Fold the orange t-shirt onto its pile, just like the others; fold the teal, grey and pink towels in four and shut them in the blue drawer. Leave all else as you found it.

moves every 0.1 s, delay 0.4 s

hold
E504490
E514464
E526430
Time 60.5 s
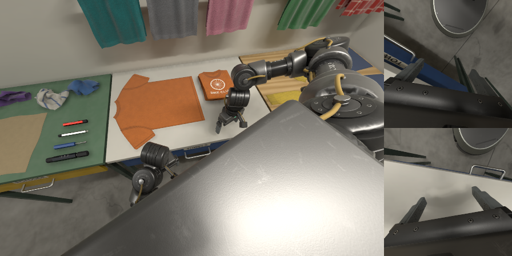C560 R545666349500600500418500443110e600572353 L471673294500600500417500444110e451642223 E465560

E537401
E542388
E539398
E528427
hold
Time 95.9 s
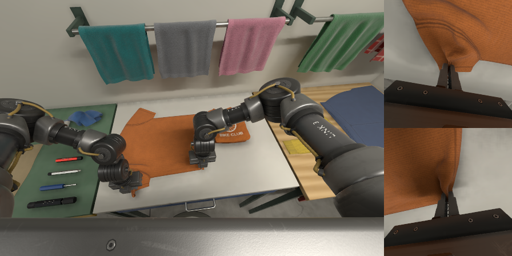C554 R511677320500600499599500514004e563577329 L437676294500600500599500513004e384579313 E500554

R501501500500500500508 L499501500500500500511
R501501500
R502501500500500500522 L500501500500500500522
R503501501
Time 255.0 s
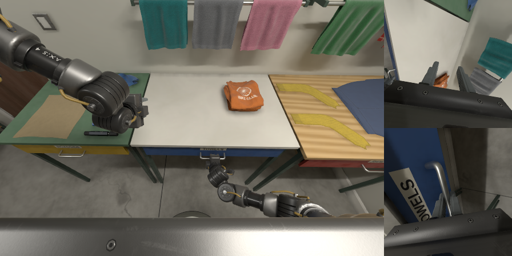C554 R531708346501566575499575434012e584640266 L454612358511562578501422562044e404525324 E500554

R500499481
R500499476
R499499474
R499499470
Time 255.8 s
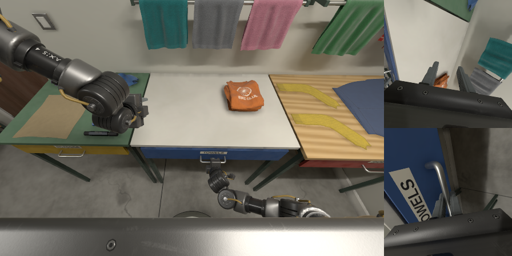C554 R530708339501566575499575434012e585640262 L454612358511562578501422562044e404525323 E500554

R499500453
R499500451
R499500451
R499500450
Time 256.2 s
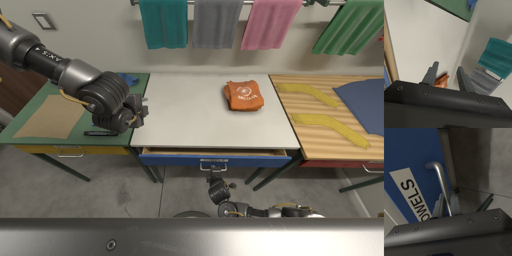C554 R530708327501566575499575434012e587642256 L454612358511562578501422562044e404525323 E500554

R499500450
R498500452e497502460
R499500454e496500453
R499500456e496498452
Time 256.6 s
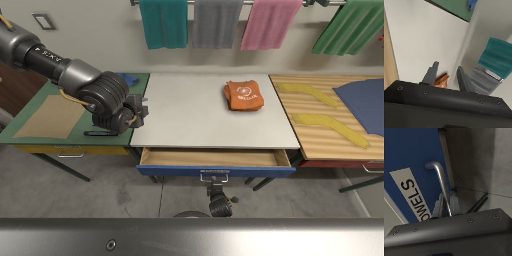C554 R530708312501566575499575434012e587643247 L454612358511562578501422562044e404525323 E500554

R499500458e496497457
R499500462e496496462
R499500466e496495465
R499500471e496495470
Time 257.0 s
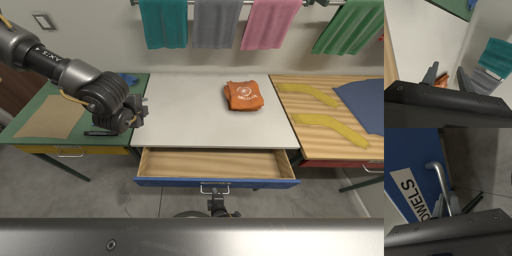C554 R529708297501566575499575434012e586644234 L454612358511562578501422562044e404525323 E500554

R499500475e497495475
R499500477e497495479
R499500479e498495481
hold
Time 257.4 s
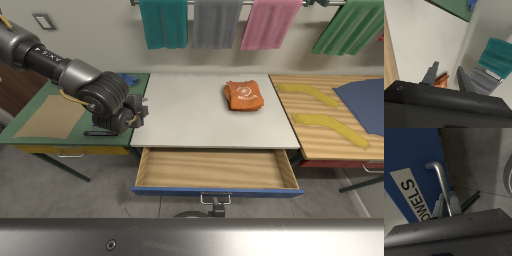C554 R529708286501566576499576434012e584642220 L454612358511562578501422562044e404525324 E500554

R500500488
hold
hold
R500500496
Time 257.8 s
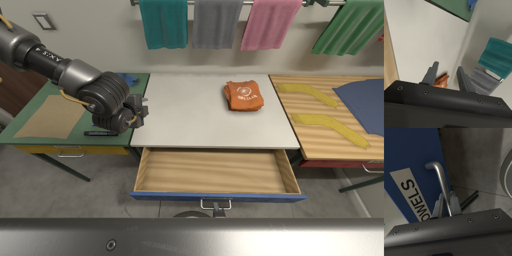C554 R529708281501566576499576434012e583641213 L454613358511562578501422562044e404525324 E500554

R500500500499500500510
R500500501499500500503
R500500501500500500518
hold
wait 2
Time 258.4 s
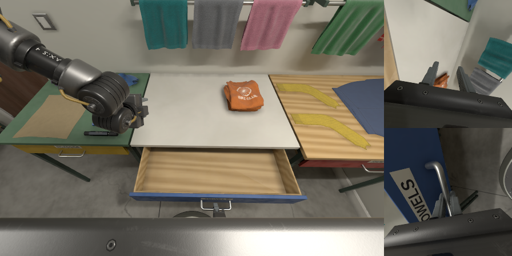C554 R529708281501566575499575434012e583641212 L454612358511562578501422562044e404525324 E500554

hold
hold
R501500499499500500500
R503498495497500500500
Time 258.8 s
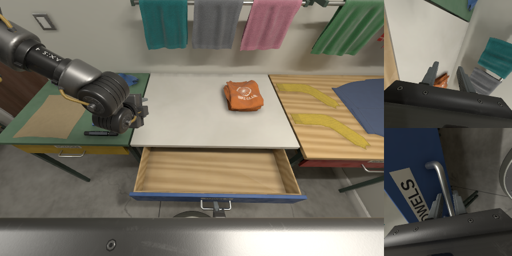C554 R529708281501566575499575434030e583641213 L454612358511562578501422562044e404526324 E500554

R505496490495500500500
R509491486493500500500
R511487486492500500503
R513479490492499502500
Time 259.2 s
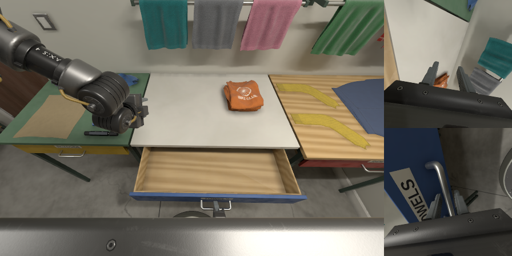C554 R529708281501566575499575434030e583641213 L454612358511562578501422562044e404526324 E500554

R513470495491498503506e522489486
R516459498491497504500e521487483
R516453499490497504503e513486476
R515453499491497504500e504489476
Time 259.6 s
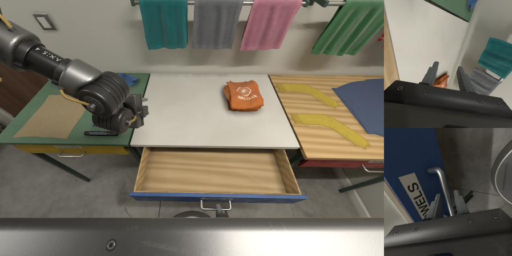C554 R532705277501572569499569428030e588639210 L454612358511562578501422562044e404526324 E500554

R513456500492497504500e490491473
R510463506495498503500e482495476
R508470514499498502500e479498484
R507476525501499502500e479505497
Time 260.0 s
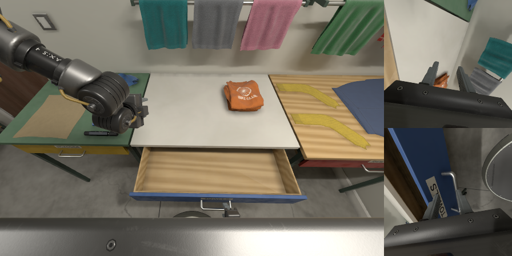C554 R538691275495581559499559419039e595634204 L454612358511562578501422562044e404526324 E500554

R507479534502499502503e474511506
R506480543502499502500e468517520
R505482548502499502504e460521530
R503481552502499503500e437519529
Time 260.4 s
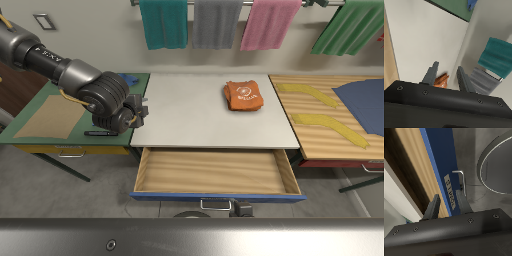C554 R542677276489585552499552415039e591632195 L454612358511562578501422562044e404526324 E500554

R503482552502499503505e412511522
R503482548501499502500e416504522
R502482544501499501500e451505531
R501479541503499500500e489508535
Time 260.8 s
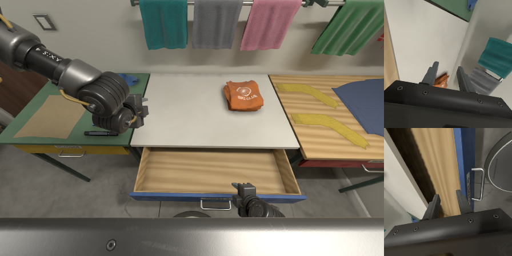C554 R545668293485583554499554416039e579638202 L454612358510562578501422562044e404526324 E500554

R500478540505500500500e511510535
R498477539506501499500e519509534
R494476539506502499500e522507536
R491476537506502499500e525506539
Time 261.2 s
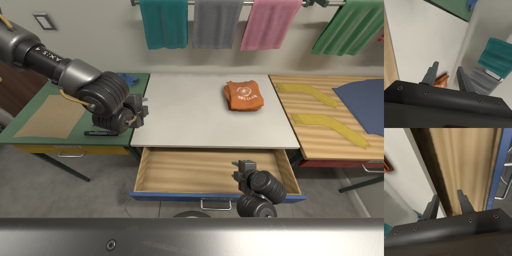C554 R547660312481582555499556417044e552641213 L454612358511562578501422562044e405525324 E500554

R489475537506501499500e527504543
R487475537506501499500e528501547
R486475537506501499500e527497550
R485475536506501499500e526494552
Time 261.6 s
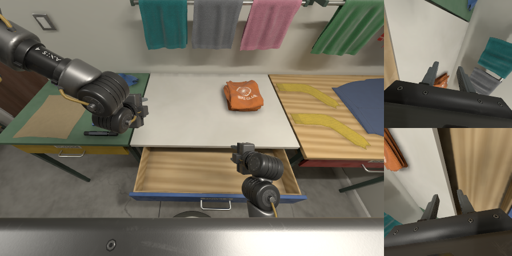C554 R545652328483578560499561421044e557645227 L454612358510562578501422562044e404525324 E500554

R482475535506501499500e522491553
R480475535505501499500e519487554
R478474535505501499500
R477474534505500499500
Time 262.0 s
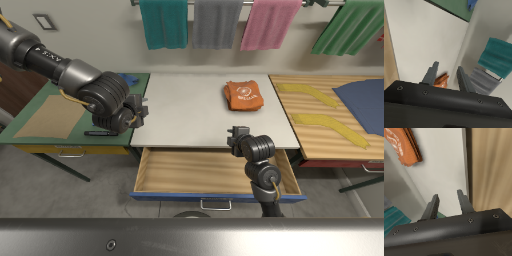C554 R541642343486573566499567426044e569646245 L454612358511562578501422562044e404526324 E500554

R476474534506500499500
R474474533506501500500
R475474531506501499500
R482482521
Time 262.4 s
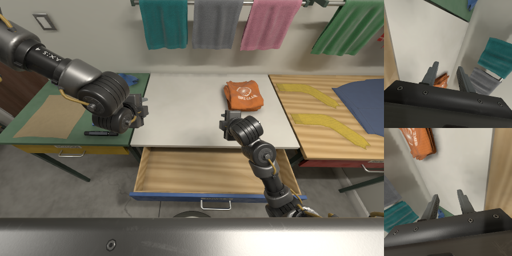C554 R534632357489569572499572431044e579640268 L454612358511562578501422562044e404525324 E500554

hold
hold
hold
hold
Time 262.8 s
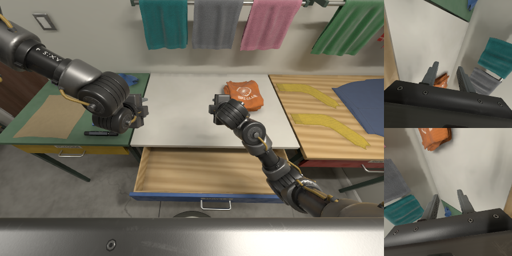C554 R525622370491563577499578437044e581630288 L454612358510562578501422562044e404526324 E500554

hold
hold
hold
R500500500
